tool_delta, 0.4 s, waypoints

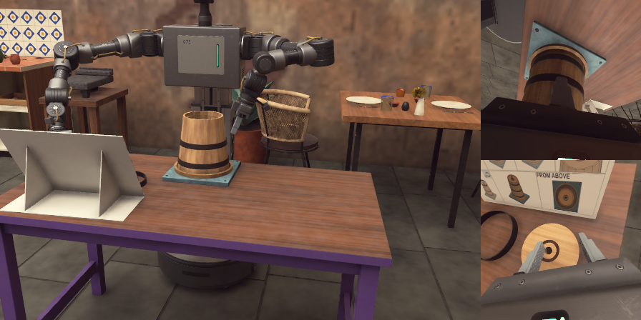R -671 567 1590, 23 71 -66, -95 2 -31, 67. L -16 464 1698, -37 93 -1, 4 0 -100, 0. Base. Camera 1380, 1 33 95, 100 -2 0

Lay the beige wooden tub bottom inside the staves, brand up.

R499503500499500499500 L500500501499499500501 B501500500
